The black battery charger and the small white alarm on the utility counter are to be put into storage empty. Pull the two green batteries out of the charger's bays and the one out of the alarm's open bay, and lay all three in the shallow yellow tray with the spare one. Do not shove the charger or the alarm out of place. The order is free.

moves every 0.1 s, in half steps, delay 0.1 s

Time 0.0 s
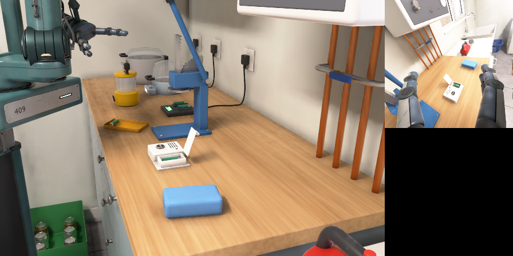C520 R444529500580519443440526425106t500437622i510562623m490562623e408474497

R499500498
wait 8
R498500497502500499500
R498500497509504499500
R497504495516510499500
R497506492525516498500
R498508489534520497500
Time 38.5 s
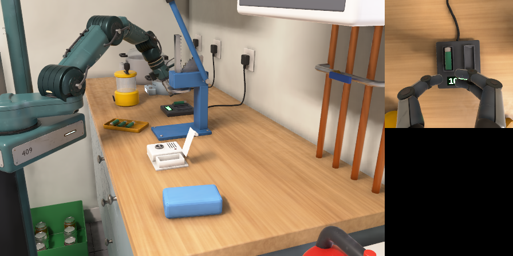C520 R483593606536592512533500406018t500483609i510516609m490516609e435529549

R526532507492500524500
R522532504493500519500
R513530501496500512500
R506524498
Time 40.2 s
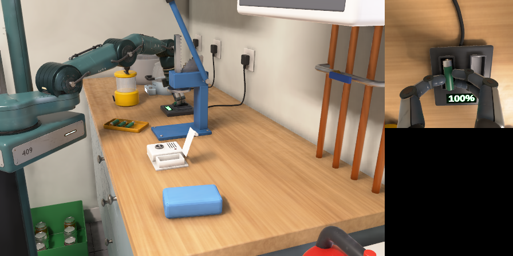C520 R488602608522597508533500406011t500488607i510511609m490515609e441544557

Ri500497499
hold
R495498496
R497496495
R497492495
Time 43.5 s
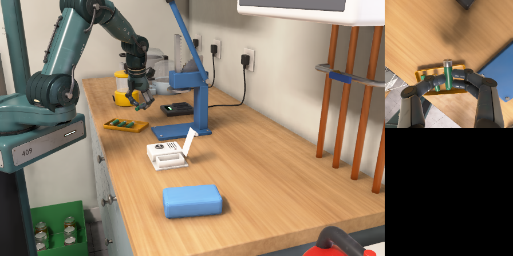C520 R455593558500598521590509458008t500488609i510511610m490511608e429507504

R495518460487484492500t500507495i500492495
R497512473491490494500t500506496i500493496m500499500
R498504487
hold
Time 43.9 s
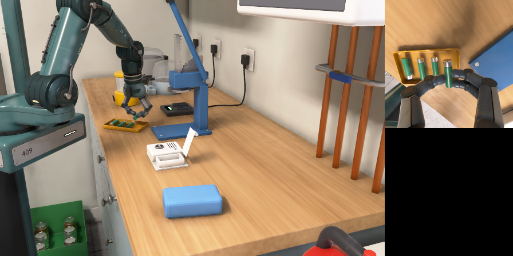C520 R455597551504599514594501467008t500488609i510511610m490511609e428506503

hold
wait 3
R496498501
hold
hold
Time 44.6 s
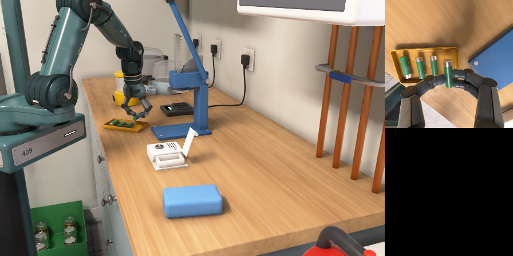C520 R455597551504599513594500467008t500488609i510511610m490511609e428506503

hold
R499518498497500499500
R497536499496500501500
R497538499496500501500
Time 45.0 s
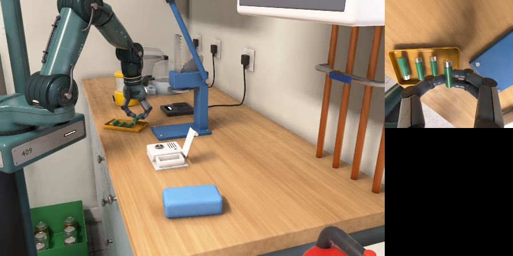C520 R455600551504599512594500467008t500488609i510511610m490511609e428507504

R496528498497500502500t500505497i500494497
R498514497t500502499i500498499m500499500
Rt500499500i500501500m500501500
Rt500498500i500502500m500503500
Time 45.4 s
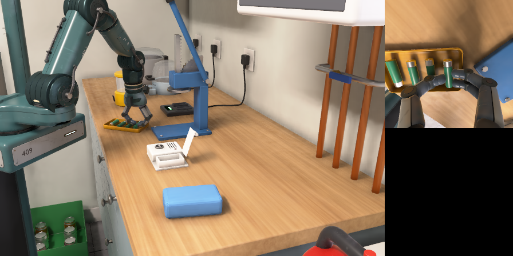C520 R455605550503599510594501467008t500488609i510511610m490511609e431509508

R497498499t500496500i500504500m500504500
Rt500496500i500504500m500503500
hold
hold
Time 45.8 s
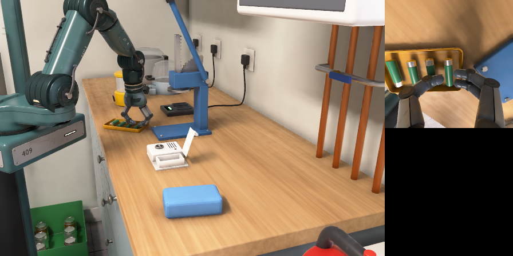C520 R454605551503599510594501467016t500484608i510515610m490515609e430509508

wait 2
R499482498
R497462499502500499500
R485438503505500497500
R471424507512500492500t500497499i500503499m500504500
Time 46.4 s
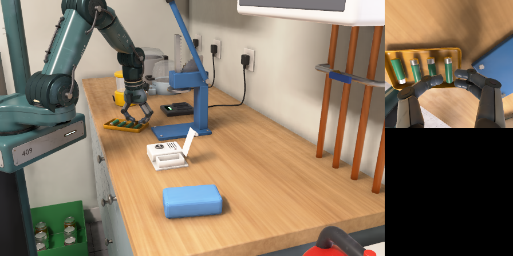C520 R454600551503599511594500467017t500484608i510515610m490515609e428506504

R455418511518500488500t500489500i500512499m500512500
R441420516525500483500t500482504i500520505m500520506
R441430516525500483500t500480510i500522513m500522513
R448444516522500486500t500475513i500526513m500526513
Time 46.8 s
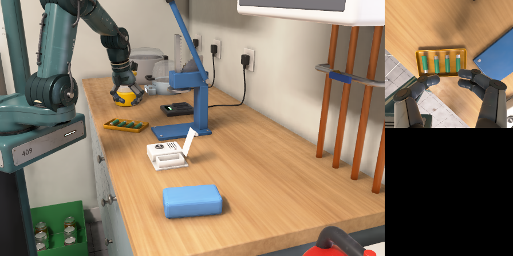C520 R444582554514596526594495467041t500472610i510528612m490528612e417500491

R458458513517500489500t500473510i500529508m500529508
R470468508513500494500t500476505i500522503m500522503
R483482504508500497500t500484501m500514500
Ri500505500
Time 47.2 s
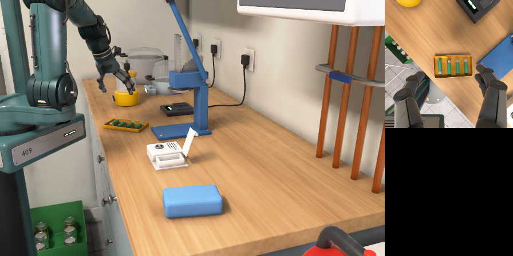C520 R437574557521591536594492466104t500441623i510560623m490560623e414499484

hold
Rt500499500
hold
hold
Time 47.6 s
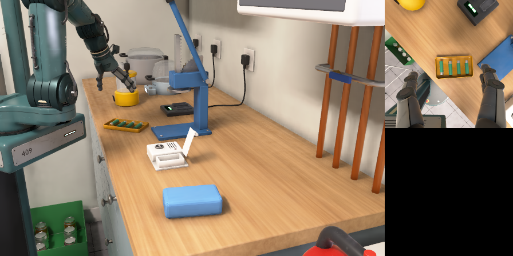C520 R437574557521591537594492466106t500436622i510563623m490563623e414499484

hold
hold
hold
hold
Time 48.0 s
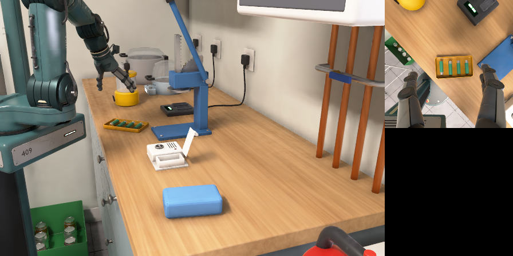C520 R437574557521591537594492466106t500436622i510563623m490563623e414499484

hold
hold
hold
hold
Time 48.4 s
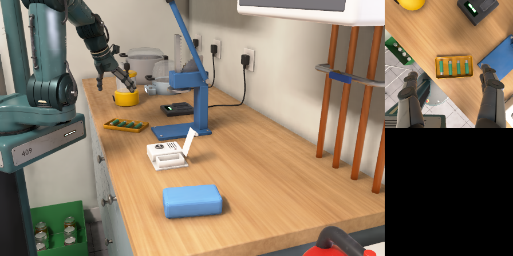C520 R437574557521591537594492466106t500436622i510563623m490563623e414499484

done
